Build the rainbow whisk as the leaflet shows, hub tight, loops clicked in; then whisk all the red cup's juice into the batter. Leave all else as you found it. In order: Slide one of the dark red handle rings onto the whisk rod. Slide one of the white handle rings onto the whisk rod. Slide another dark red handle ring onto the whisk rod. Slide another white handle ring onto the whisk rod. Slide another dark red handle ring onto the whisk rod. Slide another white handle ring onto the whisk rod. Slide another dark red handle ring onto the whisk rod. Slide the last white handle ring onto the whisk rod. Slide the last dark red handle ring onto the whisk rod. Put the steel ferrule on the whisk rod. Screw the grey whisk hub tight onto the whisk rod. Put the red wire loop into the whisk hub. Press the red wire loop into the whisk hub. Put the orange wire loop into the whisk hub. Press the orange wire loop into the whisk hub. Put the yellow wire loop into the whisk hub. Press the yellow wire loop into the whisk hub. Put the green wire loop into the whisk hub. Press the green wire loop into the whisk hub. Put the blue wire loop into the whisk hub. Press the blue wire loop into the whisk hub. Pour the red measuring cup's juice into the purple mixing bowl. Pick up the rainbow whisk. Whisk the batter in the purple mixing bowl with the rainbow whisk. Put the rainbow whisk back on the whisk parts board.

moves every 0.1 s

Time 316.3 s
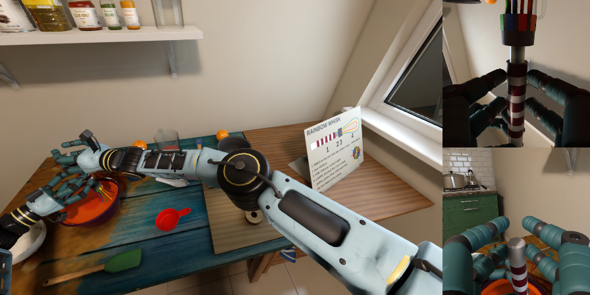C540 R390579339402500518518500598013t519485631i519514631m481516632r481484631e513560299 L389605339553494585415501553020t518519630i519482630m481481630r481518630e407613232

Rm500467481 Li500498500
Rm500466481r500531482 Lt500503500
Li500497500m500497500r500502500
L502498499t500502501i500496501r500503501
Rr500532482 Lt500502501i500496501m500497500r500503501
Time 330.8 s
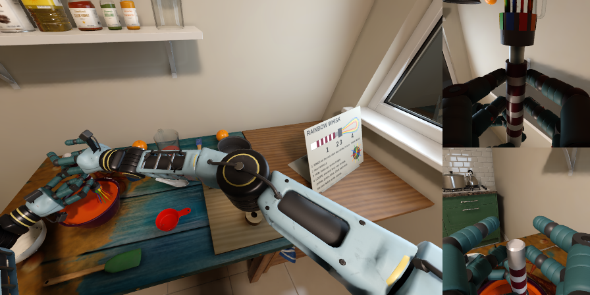C540 R390579339402500518518500598035t519474631i519526631m481516628r481483628e513560299 L389605339553494585415500553015t518515630i519484631m481483631r481514630e411614236

Rm500493498r500509497
Rm500494499r500507498
Rm500496499r500506498
Rm500497500r500504499
Rm500499500r500503500
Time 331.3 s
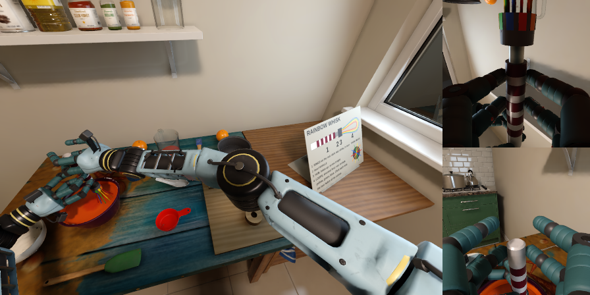C540 R390579339402500518518500598035t519474631i519526631m481518629r481483629e513560299 L388605339553494585415500553015t518515630i519484631m481483631r481514630e411614236

Rt500489500i500511500m500512502r500490502
Rt500488500i500512500m500517501r500484502
Rt500490500m500518501r500482501
Rr500486501
hold
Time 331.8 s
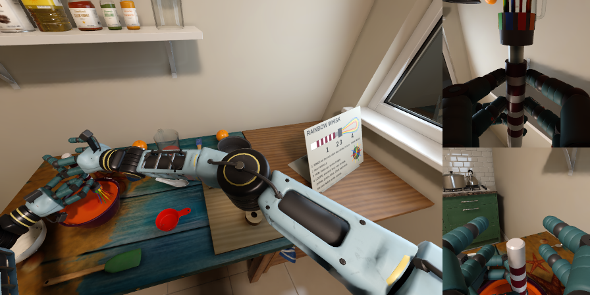C540 R390579339402500518518500598058t519462631i519537631m481536631r481465631e513560299 L388605339553494585415501553015t518515630i519484631m481483631r481515630e411614236

hold
hold
hold
R513499497500501500500
R525499495
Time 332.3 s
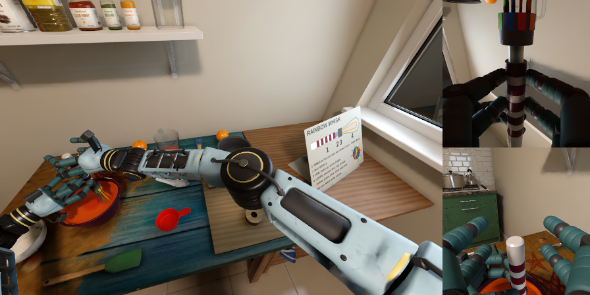C540 R392579339402501519519500598059t519462631i519538631m481537631r481462631e515560300 L389605339553494585415501553015t518515630i519484631m481483631r481515630e412614236

R539496492500500500500e552513531
R548493490501498499500e557504530
R557493487502494495500
R563494484503490491500 L500498498
R568496483503486486500 L497497497499500501500
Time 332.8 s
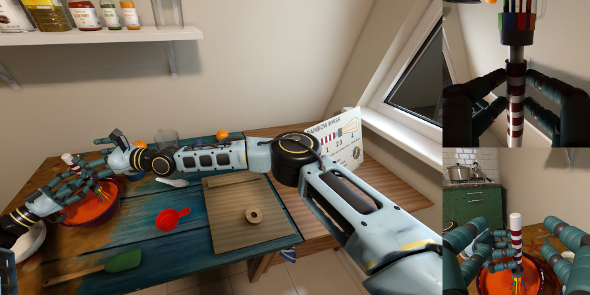C540 R414578335401508513513497599059t519462631i519538631m481537631r481462631e540560313 L388605339553494585415501553015t518515630i519484631m481483631r481515630e411614236

R572496484504483482500e570524507 L493496495
R575497486506481479500e566524500 L490496495498500502500
R575497485506480479500e557510497 L489496494
R574498485506480479500 L489496494498500502500t500481491i500531482m500532482
R573498486505480478500 L489496494498500502500
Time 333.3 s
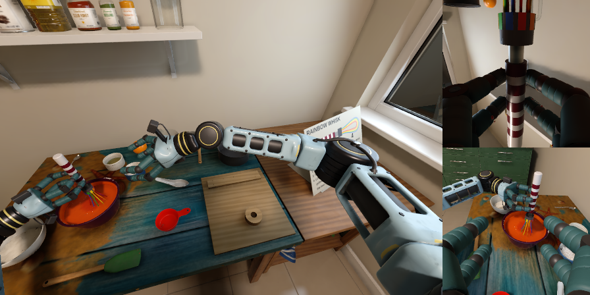C540 R446578329408538489484490598059t519462631i519538631m481537631r481462631e568564314 L383604337553497585415500553015t518515630i519484631m481483631r481515630e408612235

R573499486505479478500 L489496494498500502500
R573499487505480478500 L490496494
R574500487505480478500e531483491 L494496495499500501500
R574500487506480479500e527480491 L498497497
R574501487507479480500e527483489
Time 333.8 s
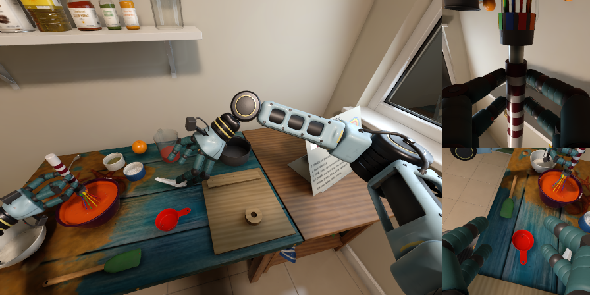C540 R478579323431566470453491588059t519462631i519538631m481537631r481462631e584558310 L380603335553500585415500553015t518515630i519484631m481483631r481515630e405611235

R573502488508479482500e525487489
R573504489510478483500e526490486
R573505489511478485500e526490484
R573506489512477487500
R573507489512477489500
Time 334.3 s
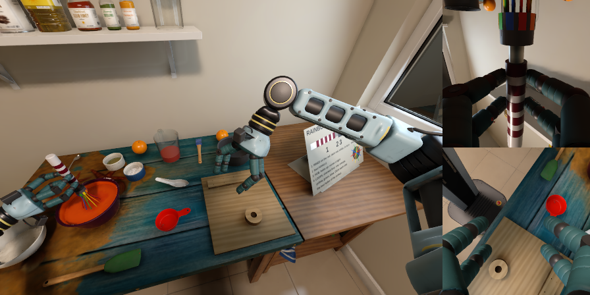C540 R511581318458584465426491566059t519462631i519538631m481537631r481462631e598553302 L379603335553500585415500553015t518515630i519484631m481483631r481515630e405611235

R573507490513476490500
R573508490514475491500
R573509490515475492500
R573509490515475493500
R574509490515474493500
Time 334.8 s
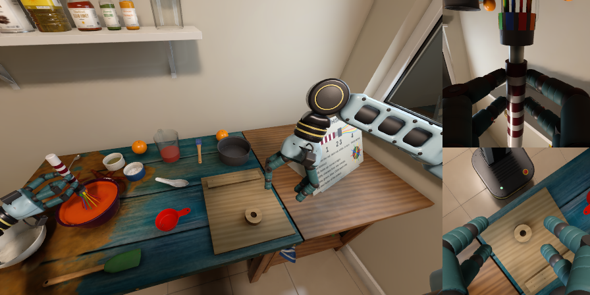C540 R543585314479594474406488532059t519462631i519538631m481537631r481462631e613553287 L379603335553500585415500553015t518515630i519484631m481483631r481515630e404611235

R574510490515474493500
R573510490515475493500
R572510489515475493500
R569509489514476493500e517499437
R564508490513478494500e511502438
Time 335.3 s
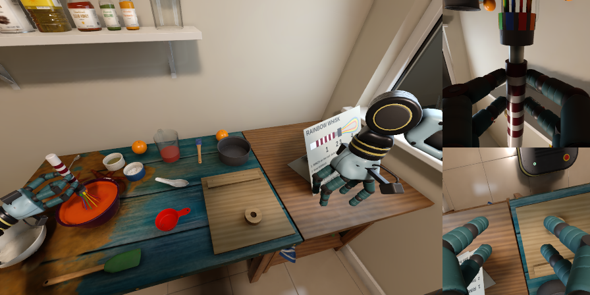C540 R575589310495599492400494492059t519462631i519538631m481537631r481462631e624552260 L379603335553500585415500553015t518515630i519484631m481483631r481515630e404611235

R552506492510483495500
R539505494507487496500
R522503496504493497500
R510502498502497498500
R503500499
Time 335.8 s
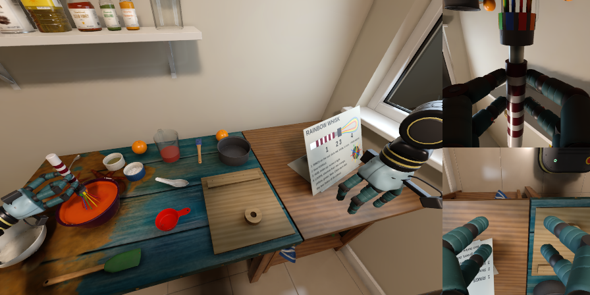C540 R587591309499600500403499477059t519462631i519538631m481537631r481462631e625553245 L379603336553500585415500553015t518515630i519484631m481483631r481515630e404611235

hold
L500499499
hold
hold
R499500500 L499500499
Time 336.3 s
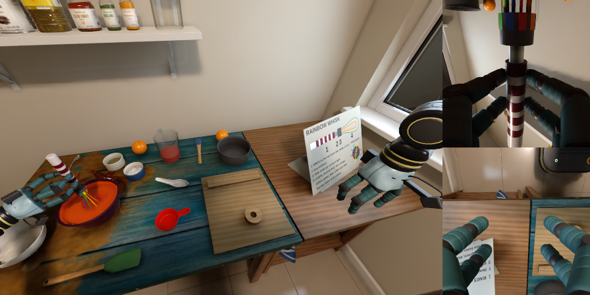C540 R588591309500600500403500478059t519462631i519538631m481537631r481462631e625553244 L379603336553500585415500553015t518515630i519484631m481483631r481515630e404611235

R498500500
R498500500 L499500499
hold
hold
R500500499 L500499500
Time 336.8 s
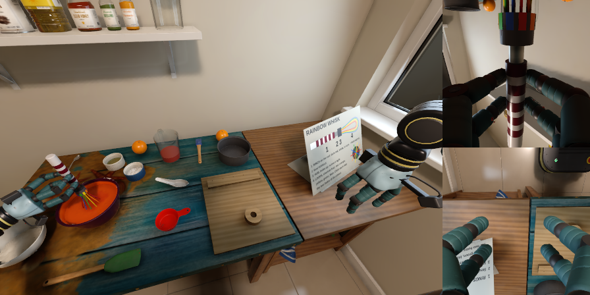C540 R587591309500600500403500478059t519462631i519538631m481537631r481462631e625553245 L379603336553500585415500553015t518515630i519484631m481483631r481515630e404611236

L498499508
L494498514500499500500
L481498506
L471499491e489489508
L484499470t500481492e500503490
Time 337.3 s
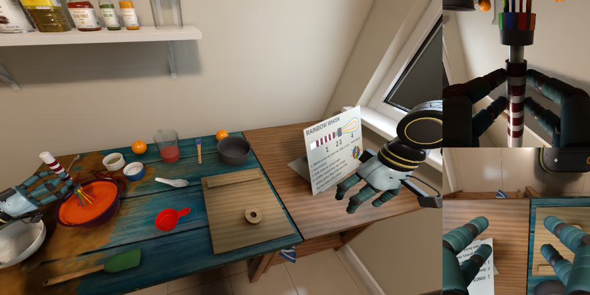C540 R587591309500600500403500478059t519462631i519538631m481537631r481462631e625553245 L372603336553500585415500553015t518515630i519484631m481483631r481515630e401607239

L509499460
L536499471
L549499494
L541499524
L521499543
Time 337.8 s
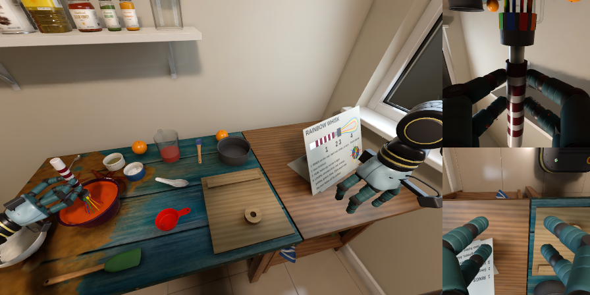C540 R587592310500600500403500478059t519462631i519538631m481537631r481462631e625553246 L385603334552500585415500552015t518516631i519484630m481483631r481515630e410615232

L489499544
L464499531
L453499501
L458498473
L482498455
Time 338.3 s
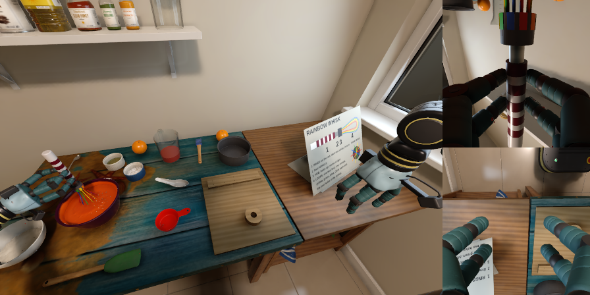C540 R587591309500600500403500478059t519462631i519538631m481537631r481462631e626553245 L372603337553500585415500553015t518516631i519484630m481484631r481515630e402607242

L510498452
L536499470
L549499494
L541499524
L520499543
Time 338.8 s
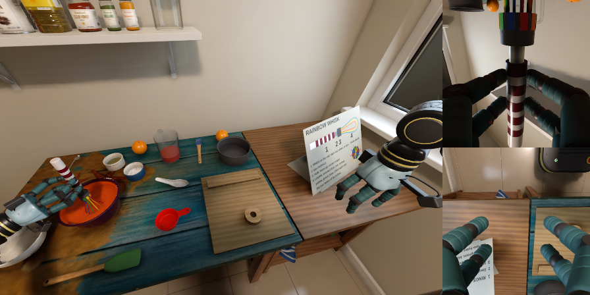C540 R587592310500600500403500478059t519462631i519538631m481537631r481462631e625553246 L386603334552500585415500552015t518516631i519484630m481484631r481515630e410615233

L489499544
L464500531
L453499501
L458498473
L482498454
